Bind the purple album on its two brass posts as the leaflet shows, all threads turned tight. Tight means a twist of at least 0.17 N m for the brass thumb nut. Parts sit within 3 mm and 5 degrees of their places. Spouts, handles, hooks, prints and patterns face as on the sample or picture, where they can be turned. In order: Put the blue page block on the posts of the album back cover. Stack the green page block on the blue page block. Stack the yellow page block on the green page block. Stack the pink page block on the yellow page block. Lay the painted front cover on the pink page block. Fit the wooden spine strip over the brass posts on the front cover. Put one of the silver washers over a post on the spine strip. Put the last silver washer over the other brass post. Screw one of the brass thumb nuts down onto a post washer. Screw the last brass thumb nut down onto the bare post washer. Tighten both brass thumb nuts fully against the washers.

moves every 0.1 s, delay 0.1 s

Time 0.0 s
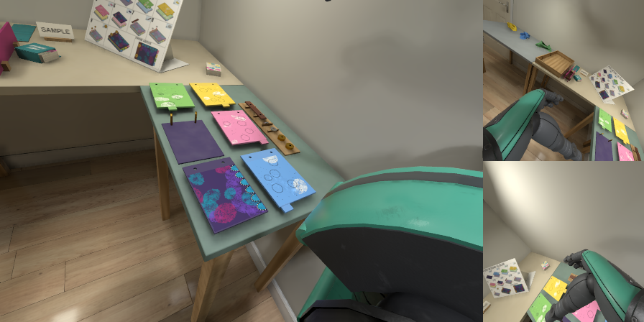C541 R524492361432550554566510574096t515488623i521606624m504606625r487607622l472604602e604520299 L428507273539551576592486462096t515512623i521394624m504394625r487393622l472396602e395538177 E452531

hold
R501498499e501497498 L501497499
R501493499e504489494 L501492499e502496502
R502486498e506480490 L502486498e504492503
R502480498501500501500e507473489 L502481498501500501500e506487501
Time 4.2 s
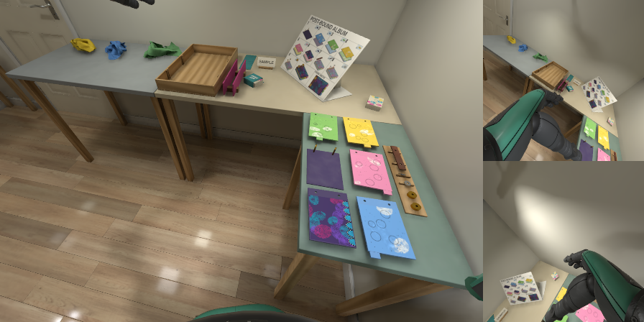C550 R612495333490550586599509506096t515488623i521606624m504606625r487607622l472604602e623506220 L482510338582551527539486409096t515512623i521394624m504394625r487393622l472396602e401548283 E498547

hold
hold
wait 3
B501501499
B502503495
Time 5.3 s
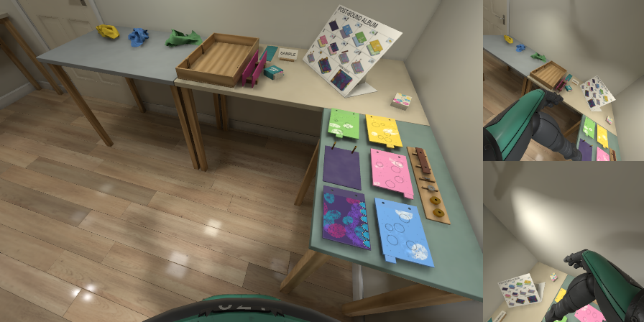C551 R616495328494549587600509502096t515488623i521606624m504606625r487607622l472604602e621506215 L486510339583551524535486407096t515512623i521394624m504394625r487393622l472396602e402548289 E500548

B516521465
B519524459
B522526454
B525529449
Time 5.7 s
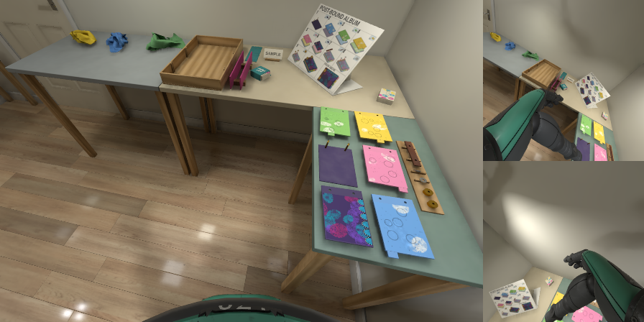C551 R616495328494550587600509502096t515488623i521606624m504606625r487607622l472604602e620506214 L486510339583551524535486407096t515512623i521394624m504394625r487393622l472396602e403548290 E500548

B527532444
B529535439
B531537434
B534540430
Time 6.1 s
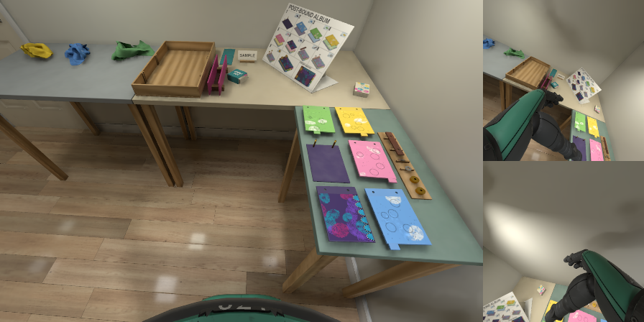C551 R616495329494550587600509502096t515488623i521606624m504606625r487607622l472604602e620506214 L486510339583551523535486407096t515512623i521394624m504394625r487393622l472396602e402548291 E500548

B536542427
B538543423
B539544420
B540546417
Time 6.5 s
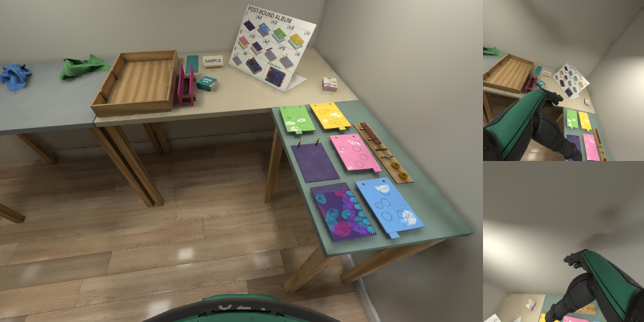C551 R616495328494549587600509502096t515488623i521606624m504606625r487607622l472604602e620506214 L486510339583551524535486407096t515512623i521394624m504394625r487393622l472396602e403548292 E500548

B542548415
B543549413
B544549411
B544550410
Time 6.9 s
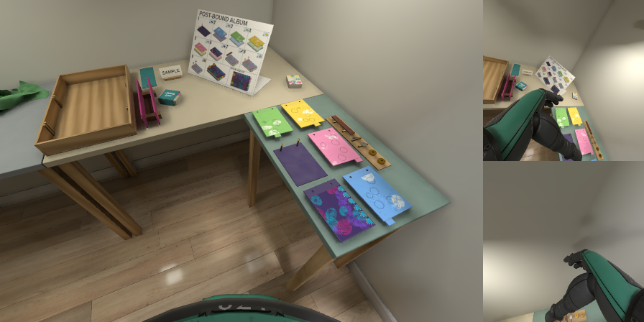C551 R616495328494549587600509502096t515488623i521606624m504606625r487607622l472604602e622506215 L486510339583551524535486407096t515512623i521394624m504394625r487393622l472396602e403548288 E500548

B545550410
B545551410
B545550409
B544550409
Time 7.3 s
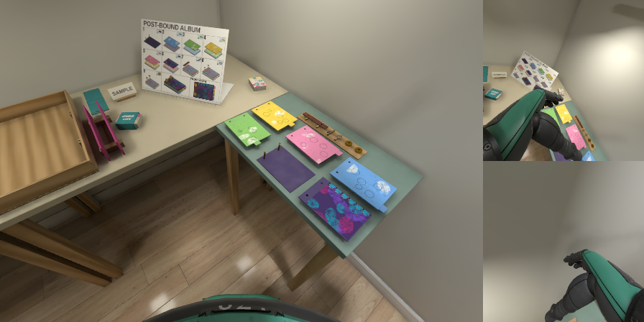C551 R616495328494550587600509502096t515488623i521606624m504606625r487607622l472604602e619506213 L486510339583551523535486407096t515512623i521394624m504394625r487393622l472396602e403548293 E500548

B544550410
B543549412
B542548414
B541547416
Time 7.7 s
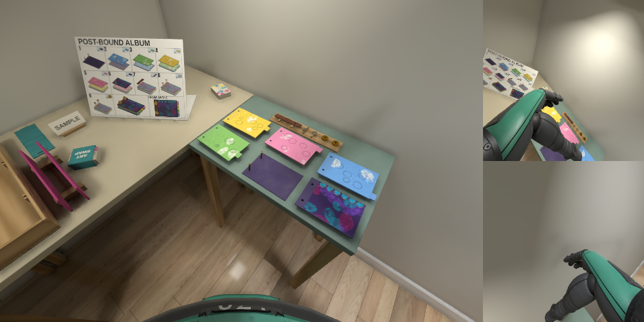C551 R616495328494550587600509502096t515488623i521606624m504606625r487607622l472604602e623506215 L486510339583551523535486407096t515512623i521394624m504394625r487393622l472396602e403548287 E500548

B540546419
B539544421
B537542425
B535541428
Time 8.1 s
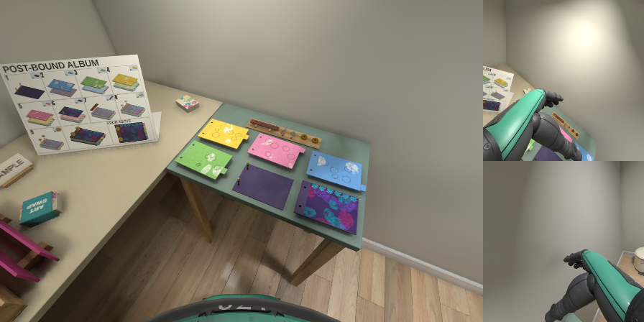C551 R616495328494550587600509502096t515488623i521606624m504606625r487607622l472604602e620506214 L486510339583551523535486407096t515512623i521394624m504394625r487393622l472396602e403548292 E500548

B532539433
B530536436
B528533441
B526531446
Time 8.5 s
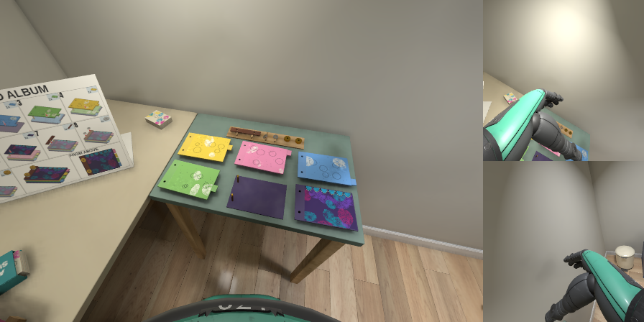C551 R616495328494550587600509502096t515488623i521606624m504606625r487607622l472604602e623506215 L486510339583551523535486407096t515512623i521394624m504394625r487393622l472396602e403548287 E500548

B523528451
B521525456
B518522462
B515519468
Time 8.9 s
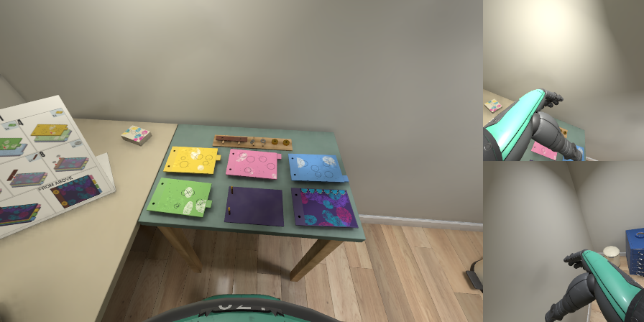C551 R616495329494550587600509502096t515488623i521606624m504606625r487607622l472604602e622506215 L486510339583551523535486407096t515512623i521394624m504394625r487393622l472396602e403548287 E500548

B512516473
B509512479
B506509485
B504505492
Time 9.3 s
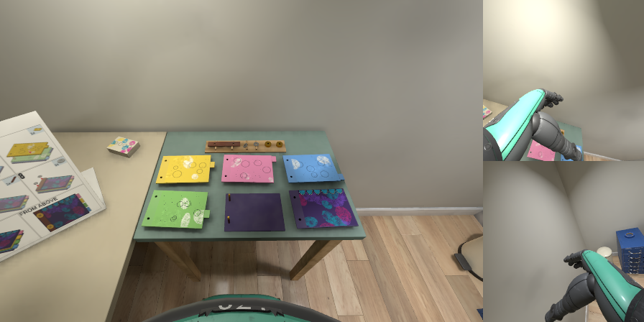C551 R616495329494550587600509502096t515488623i521606624m504606625r487607622l472604602e622506215 L486510339583551523535486407096t515512623i521394624m504394625r487393622l472396602e403548287 E500548

hold
hold
hold
hold
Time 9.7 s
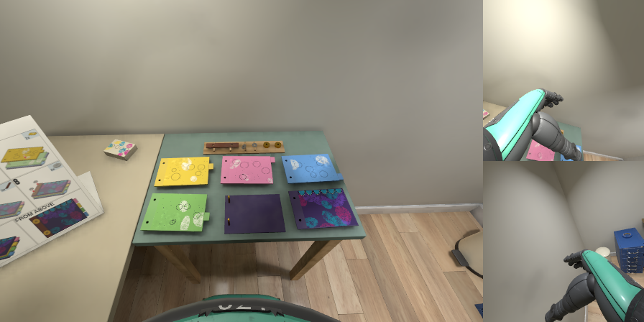C551 R616495329494550587600509502096t515488623i521606624m504606625r487607622l472604602e622506215 L486510339583551523535486407096t515512623i521394624m504394625r487393622l472396602e403548287 E500548

hold
hold
Ri500501500
Rt500495498i500507497m500503498r500501499
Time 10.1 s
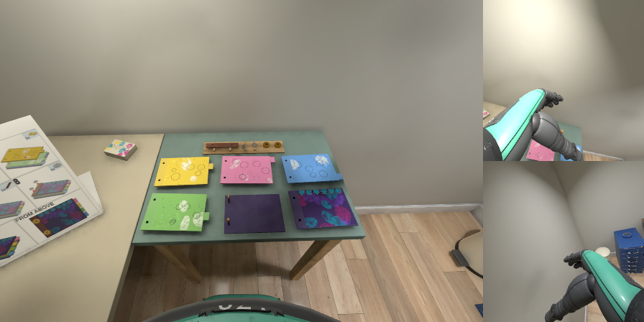C551 R616495328494550587600509502096t515488623i521606624m504606625r487607622l472604602e622506215 L486510339583551523535486407096t515512623i521394624m504394625r487393622l472396602e403548287 E500548

Rt500487494i500514493m500511494r500507496l500503498
Rt500480488i500521486m500515490r500513492l499509494
Rt500481486i500520484m500520485r500516489l498517486
Rt497488489i500512488m500514489r500516488l498518483
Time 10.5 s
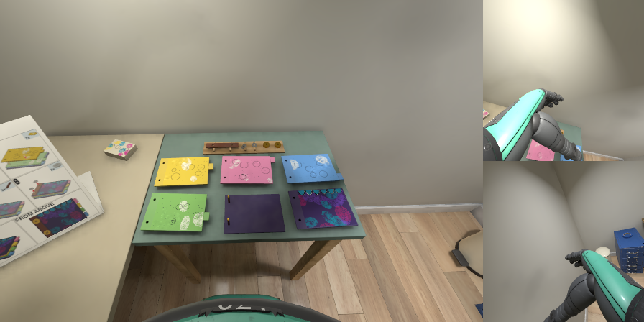C551 R616495328494550587600509502096t515473615i521621616m504618618r487616616l472609599e622506215 L486510339583551523535486407096t515512623i521394624m504394625r487393622l472396602e403548287 E500548

Rt500494494m500509493
Rt500498497i500502498r500508494
hold
R500500500r500502498l500501499
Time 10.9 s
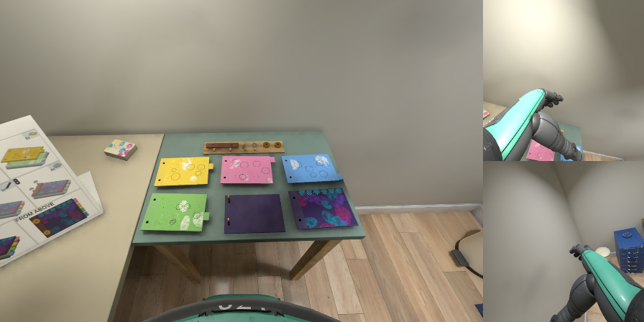C551 R616495328494550587600509502096t515464607i521629607m504630609r487630605l470624584e622506215 L486510339583551523535486407096t515512623i521394624m504394625r487393622l472396602e403548287 E500548

R498502502500499502500
R493507506501497507500e502503502
R488513511502494512500e503506503
R482519515503492518500e504508505
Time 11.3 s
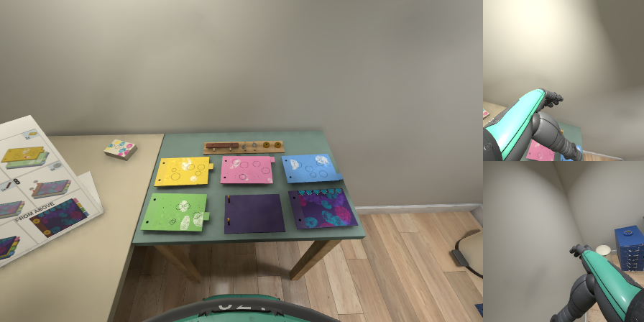C551 R614497330488548587599515505096t515464606i521630607m504630609r487631604l469625583e623507216 L486510339583551523535486407096t515512623i521394624m504394625r487393622l472396602e403548287 E500548

R475523519503490525500e506512507
R467525521504488532500e506514509
R460525522504488539500e507517511
R455521522504488545500e507519513
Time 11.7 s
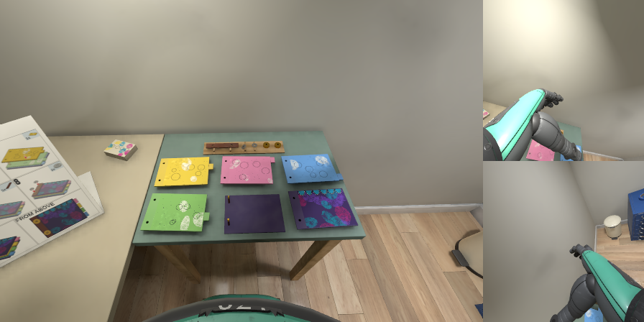C551 R602506338460534585584550520096t515464606i521630607m504630609r487631604l469625583e625513219 L486510339583551523535486407096t515512623i521394624m504394625r487393622l472396602e403548287 E500548

R452516521503489552500e507521515
R451510520501491558500e506522518
R454503520498494563500e506524519
R461498521495496568500
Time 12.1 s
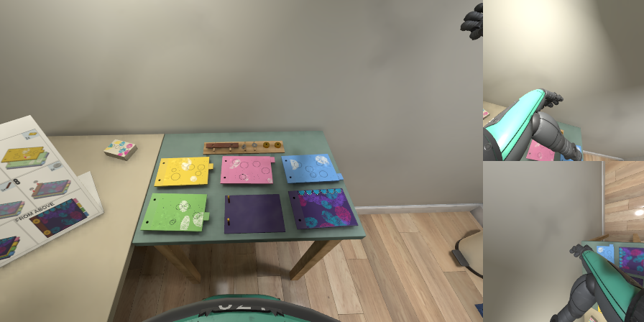C551 R579510347440484578513595529096t515464606i521630607m504630609r487631604l469625583e628522226 L486510339583551523535486407096t515512623i521394624m504394625r487393622l472396602e403548287 E500548

R470495523492499572500
R481498526487501574500
R492504530482504575500
R500516535477506575500
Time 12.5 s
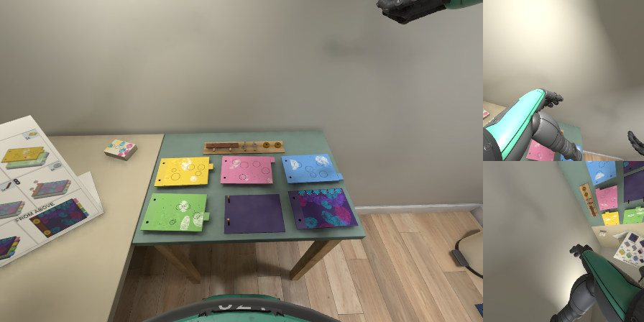C551 R571508356472453583432571518096t515464606i521630607m504630609r487631604l469625583e629532236 L486510339583551523535486407096t515512623i521394624m504394625r487393622l472396602e403548287 E500548

R505532537472509573500
R505548537468511570500e494522526
R501562534465513566500e492521527
R495581528461514561500e490522527
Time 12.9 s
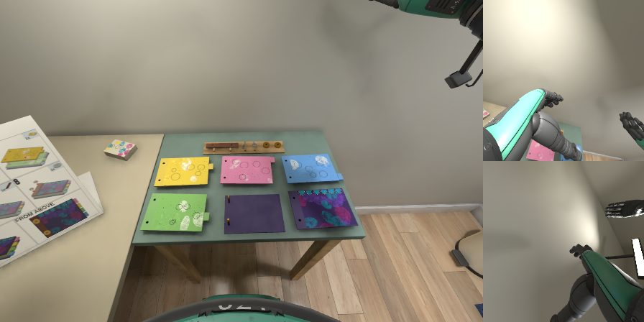C551 R575523372520488597403486519096t515464606i521630607m504630609r487631604l469625583e626542247 L486510339583551524535486407096t515512623i521394624m504394625r487393622l472396602e403548287 E500548

R488588517460516555500e489520525
R486591506460517548500e489516522
R485588495460518541500e490512519
R483582485462519535500e491511516
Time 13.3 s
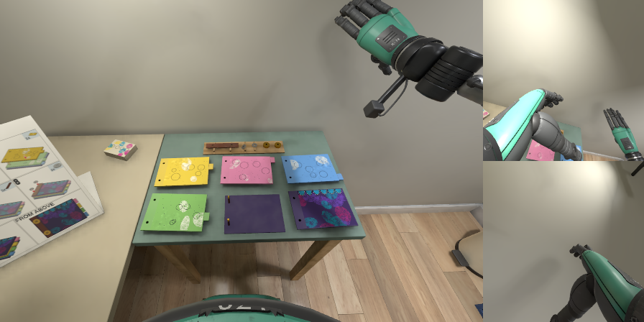C551 R570562377523559578441445559096t515464606i521630607m504630609r487631604l469625583e622549256 L486510339583551524535486407096t515512623i521394624m504394625r487393622l472396602e403548287 E500548

R480575477464518529500e491509515
R479566473467516523500e492509512
R481555471470514518500e492507511
R482546471473512514500e493506510
